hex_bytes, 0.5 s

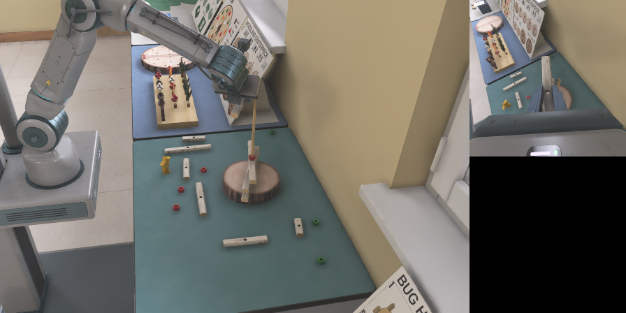R 33 577 1052, 18 72 68, 97 0 -26, 18. Camera 910, 1 59 81, 100 -2 0

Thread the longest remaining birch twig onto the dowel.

9059288CB8957FF77BE77
